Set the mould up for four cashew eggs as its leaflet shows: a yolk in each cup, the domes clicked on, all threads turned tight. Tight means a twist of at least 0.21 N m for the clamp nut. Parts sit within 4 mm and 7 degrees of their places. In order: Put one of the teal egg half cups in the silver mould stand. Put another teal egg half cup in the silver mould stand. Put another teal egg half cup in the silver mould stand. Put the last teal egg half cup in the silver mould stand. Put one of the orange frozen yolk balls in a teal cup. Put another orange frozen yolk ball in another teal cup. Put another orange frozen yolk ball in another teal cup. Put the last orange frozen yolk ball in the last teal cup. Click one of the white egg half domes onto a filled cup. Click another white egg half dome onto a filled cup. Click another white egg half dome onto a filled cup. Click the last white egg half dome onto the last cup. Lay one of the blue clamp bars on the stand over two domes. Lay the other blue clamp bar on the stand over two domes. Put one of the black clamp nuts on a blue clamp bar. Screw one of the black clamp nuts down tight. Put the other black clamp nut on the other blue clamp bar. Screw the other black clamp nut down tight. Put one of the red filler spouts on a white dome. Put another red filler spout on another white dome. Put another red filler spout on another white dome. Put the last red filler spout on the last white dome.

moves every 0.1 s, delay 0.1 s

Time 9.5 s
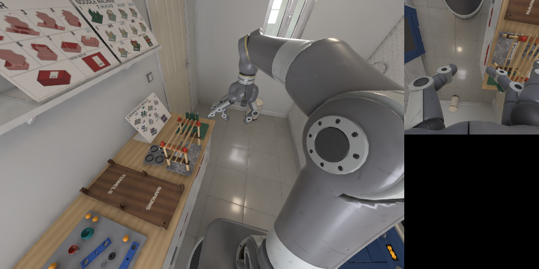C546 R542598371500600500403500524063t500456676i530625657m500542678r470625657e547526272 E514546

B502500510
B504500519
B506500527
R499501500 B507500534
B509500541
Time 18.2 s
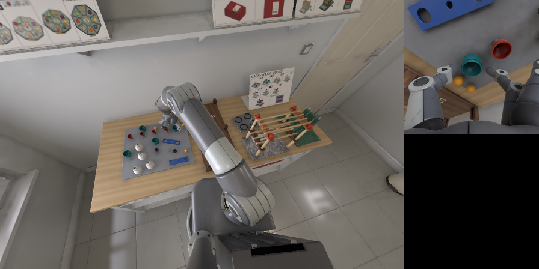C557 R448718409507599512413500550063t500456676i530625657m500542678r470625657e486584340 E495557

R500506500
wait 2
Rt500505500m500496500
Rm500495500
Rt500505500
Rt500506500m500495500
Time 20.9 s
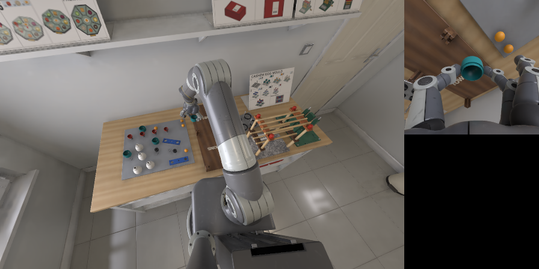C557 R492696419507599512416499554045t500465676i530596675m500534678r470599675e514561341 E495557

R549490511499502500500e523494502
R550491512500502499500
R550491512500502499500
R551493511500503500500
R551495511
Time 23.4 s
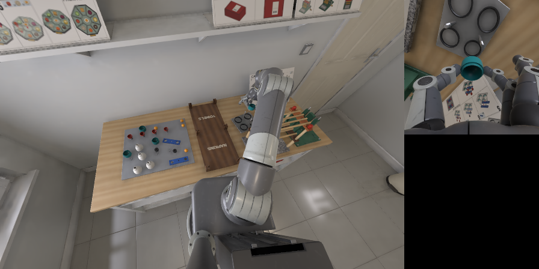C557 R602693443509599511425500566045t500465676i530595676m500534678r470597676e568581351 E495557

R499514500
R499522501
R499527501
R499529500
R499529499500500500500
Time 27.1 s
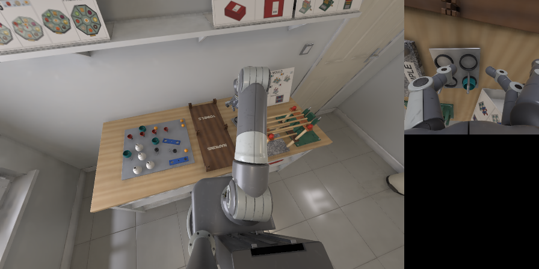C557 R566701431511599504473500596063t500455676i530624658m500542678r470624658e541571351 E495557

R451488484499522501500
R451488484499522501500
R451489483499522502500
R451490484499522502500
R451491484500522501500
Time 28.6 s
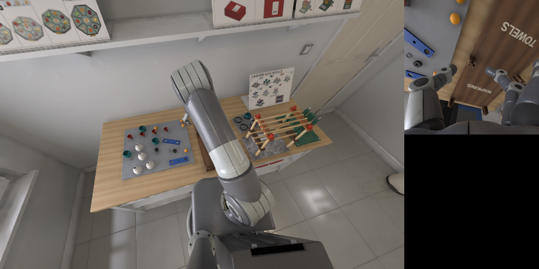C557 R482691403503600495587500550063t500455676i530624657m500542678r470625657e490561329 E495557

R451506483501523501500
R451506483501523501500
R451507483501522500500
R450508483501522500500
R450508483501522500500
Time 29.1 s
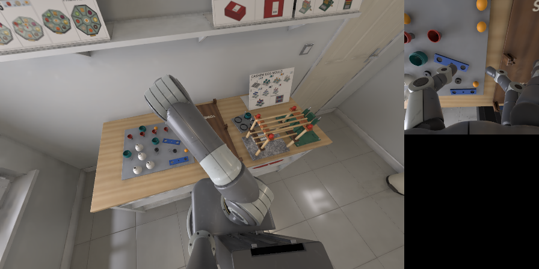C557 R454695394500600497600500508063t500455676i530624657m500542678r470625657e474567319 E495557

R451507483502522500500
R451507483502522500500
R451507483501522500500
R452507484501522500500
R455507485501520500500
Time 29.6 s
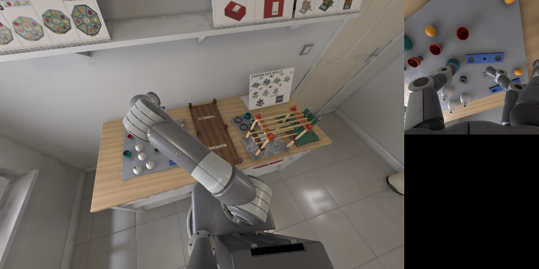C557 R427699384500600499593499464063t500455676i530624657m500542678r470625657e460579308 E495557

R465509488501515500500
R478510492501510501500
R490507497501505501500
hold
R500499500
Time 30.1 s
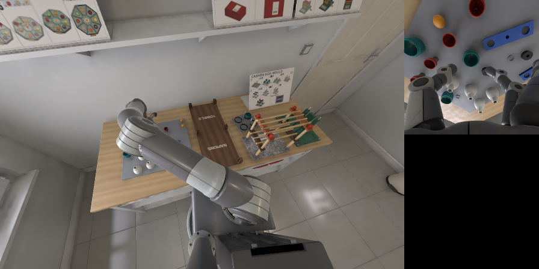C557 R413703380500600500584500445063t500455676i530624657m500542678r470625657e455586304 E495557

hold
R500501500
R500507500
R501513500
R501519500
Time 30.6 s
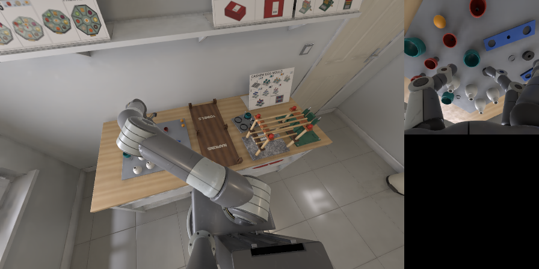C557 R413705380500600500584500445063t500455676i530624657m500542678r470625657e454588305 E495557

R500522500
R500523500
R500522500
R500517500
R500512500
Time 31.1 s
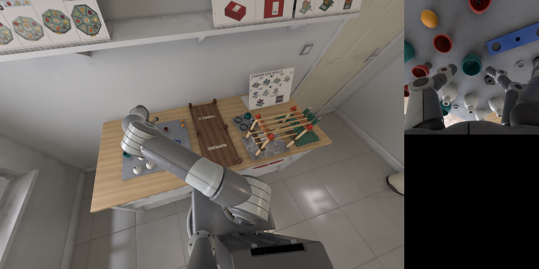C557 R413717380500600500584500445063t500455676i530624657m500542678r470625657e453595307 E495557

R500506500
hold
hold
Rt500504500m500496501
Rt500505500
Rm500496500
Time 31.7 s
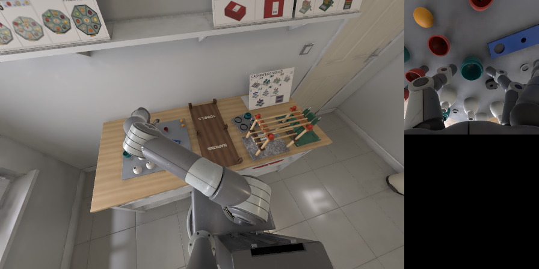C557 R413719380500600500584500445061t500457676i530624657m500541678r470625657e453596307 E495557

Rt500505500m500495500
Rt500505500m500495500
Rt500505500m500495500
Rt500505500m500495500
Rt500502499m500497499
Rt500505499i500497503m500491498r500496503
Rt500508498i500494505m500486496r500493506
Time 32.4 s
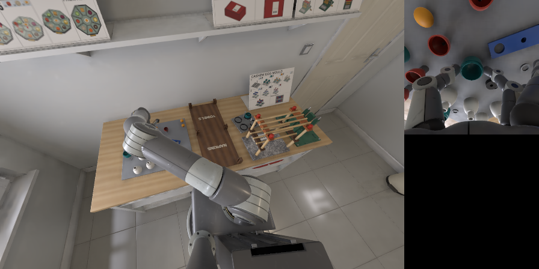C557 R413719380500600500584500445048t500463676i530624657m500535678r470625657e453596307 E495557

R501499500t500510498i500493506m500485496r500493506
R501491500i500492506m500485496r500492506
R502481501t500511498i500492506r500492506
R510472503500497500500i500492506r500492506
R522469507500493500500i500492505r500492505
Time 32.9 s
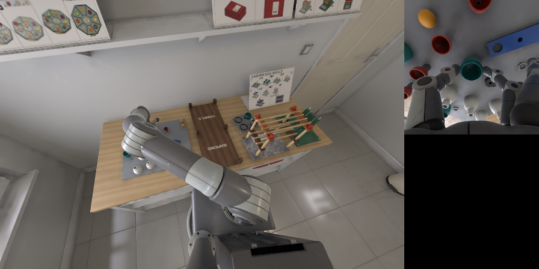C557 R414714380500600500584500446046t500464676i530614665m500533678r470613666e454590306 E495557

R535475511499489500500i500492505r500492505
R546483515499486499500i500492505r500492505
R550487516500485499500i500492505r500492505
R549487515500485500500i500492504r500492504
R550487516499485500500i500492504
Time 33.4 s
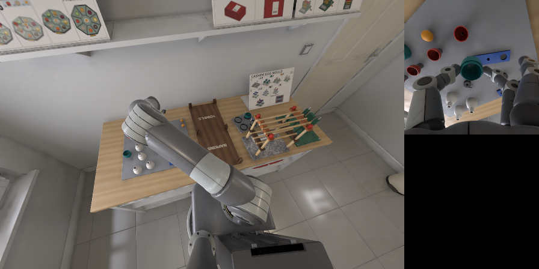C557 R436703387500600501595500468046t500464676i530602673m500533678r470602673e465574312 E495557

R550487516499485499500
R550487516500486499500i500496502r500497501
R549488515500486500500
R550488516500485500500
R550489517499485499500
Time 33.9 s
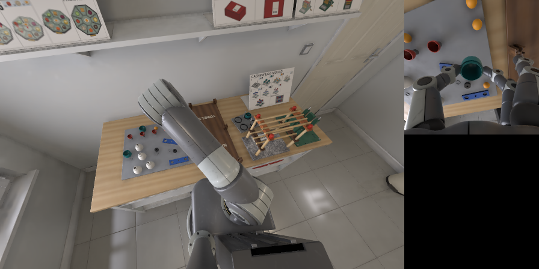C557 R464696396500600501600500497046t500464676i530595676m500533678r470595676e480563322 E495557

R550491516499485499500
R550493516500485500500
R551494516500485500500
R552495516500485500500
R551497516500485500500
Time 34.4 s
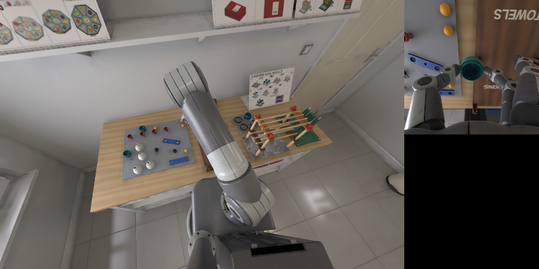C557 R492691405500600500596500527046t500464676i530595676m500533678r470595676e497558331 E495557

R551499516500485499500
R550500517500484500500
R551502517500484500500
R551503516500485500500
R551504516500485500500
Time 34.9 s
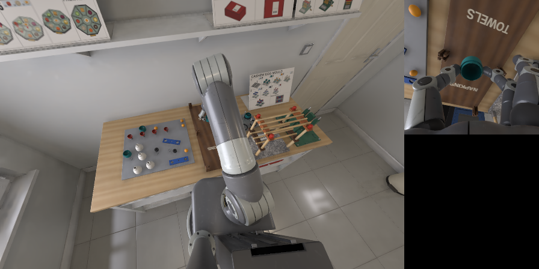C557 R520692414500600500584500555046t500464676i530595676m500533678r470595676e514559340 E495557

R550506516500485500500
R551507516500485500500
R551508516501485500500
R550507516501485500500
R550507516500485500500
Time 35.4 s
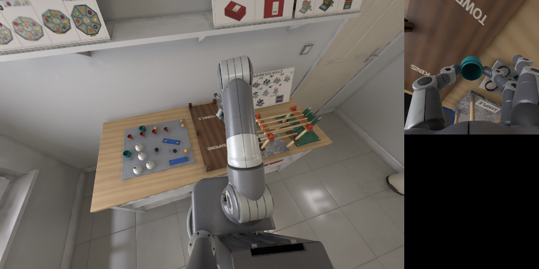C557 R548695423500600500564500577046t500464676i530595676m500533678r470595676e533566348 E495557

R550508516500485500500
R550510516501485500500
R547513515501486500500
R537522511501489500500
R524531508501493500500
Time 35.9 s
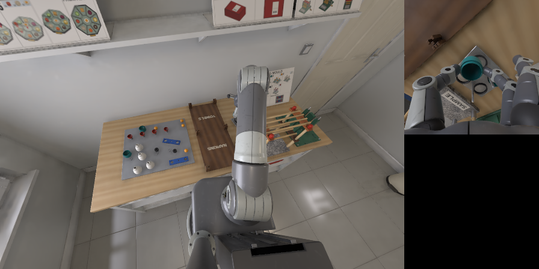C557 R575702432500600500539501592046t500464676i530595676m500533678r470595676e551579354 E495557

R512530504501496499500
R503524501
R499513500
hold
hold
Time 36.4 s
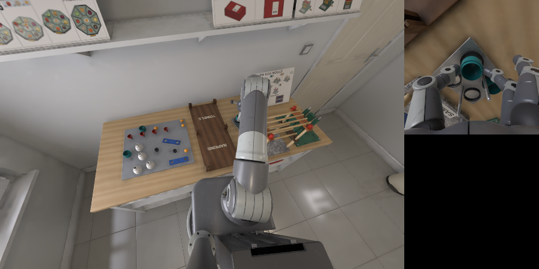C557 R580714433500600500534500594046t500464676i530595676m500533678r470595676e554587357 E495557

hold
hold
R499502500
R499505501
R500506501
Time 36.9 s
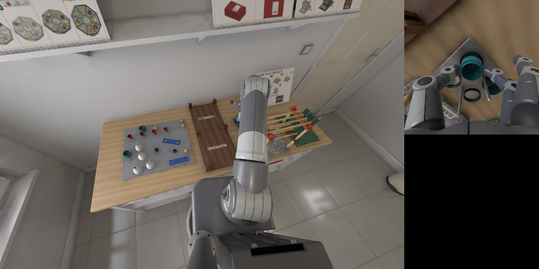C557 R580715433500600500534500594046t500464676i530595676m500533678r470595676e554588357 E495557

R500506500
R500506499
R500506500
R500506500
R500505500
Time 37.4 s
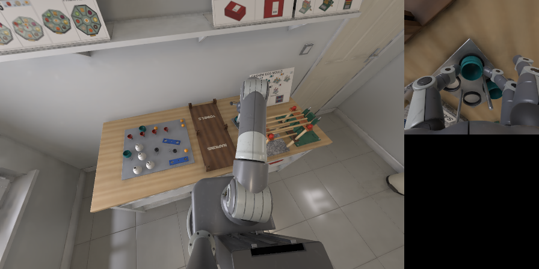C557 R580718433500600500534500594046t500464676i530595676m500533678r470595676e554591358 E495557

R500503500
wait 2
Rt500505499m500493499
R500500500t500501500m500499500
R500499500t500498500m500501500
R500497500t500497500m500502500
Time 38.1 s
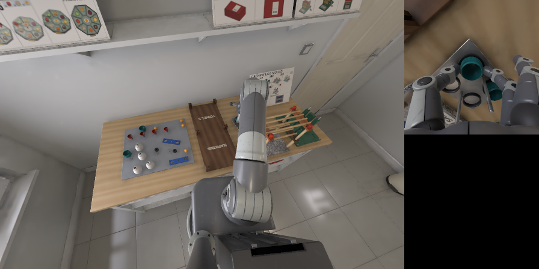C557 R580719433500600501534499594048t500463676i530595676m500535678r470595676e554591358 E495557

R499489499t500496500m500503500
R496480498500499500500t500493500i500508496m500507500r500508496
R486474495499496500500i500519490r500516491
R474472490499493500500i500520488r500517491
R462474486499490499500i500516489r500516490e475466489
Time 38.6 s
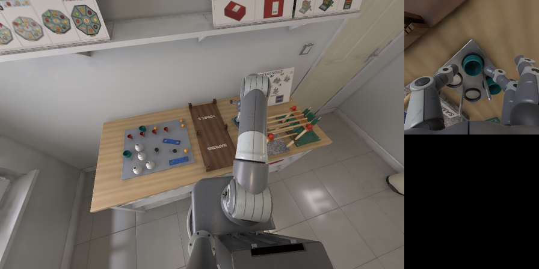C557 R575710432500600500531500595061t500457676i530607670m500541678r470605671e550580355 E495557

R455477483499488499500i500510492r500514490e471468488
R452480482499487499500i500510492r500511491
R452481482499487499500
R452482482499487499500r500504496
R452483481499487499500i500502498r500502498
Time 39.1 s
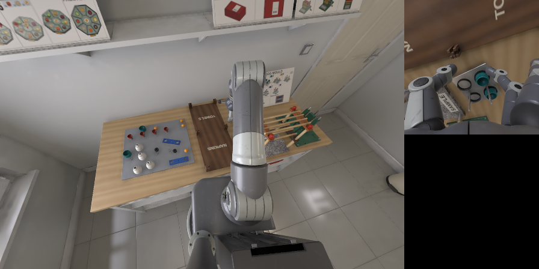C557 R550698422502600501507499600063t500456676i530623658m500542678r470623658e535563347 E495557

R451486481499487499500
R450488481499487500500
R450491481499487499500
R450493481500487499500
R449496481500487499500
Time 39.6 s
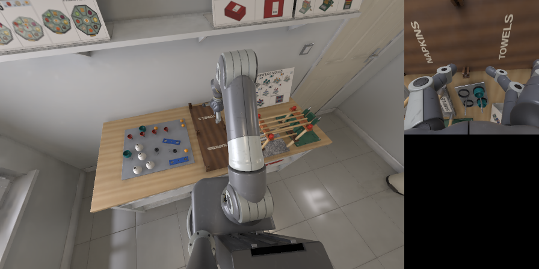C557 R523691412504600501482500598063t500456676i530624657m500542678r470624657e522554338 E495557

R449497481500486499500
R449499481499486499500
R450500481500487499500
R449503480500487500500
R449504480500486500500
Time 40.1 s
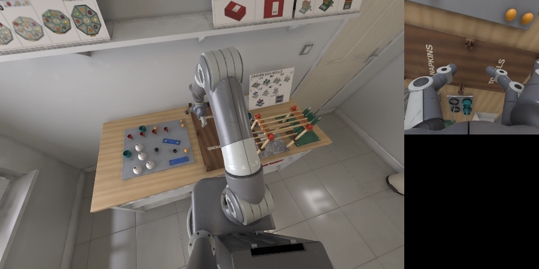C557 R494690401505600503457500590063t500456676i530624657m500542678r470624657e510551332 E495557

R450504481500486499500
R449504481500486499500
R449504480501487499500
R450504480501487500500
R450504481501487500500
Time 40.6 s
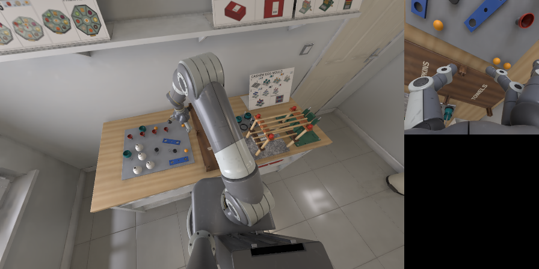C557 R466692390506600505434500576063t500456676i530624657m500542678r470624657e497554327 E495557

R450504481501486499500
R449504480501486499500
R449504481501487500500
R450505481500487500500
R450504481501486500500
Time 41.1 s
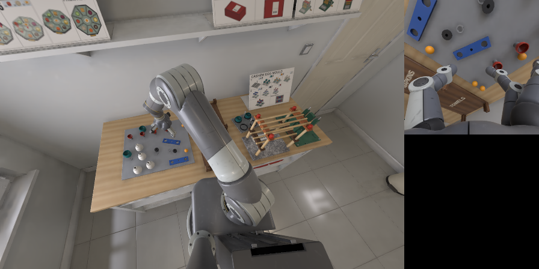C557 R438695380506600508417500556063t500456676i530624657m500542678r470624657e484560323 E495557

R450504480501486500500
R450504480501487500500
R450504481501487500500
R450505481501486500500
R450505480501486501500
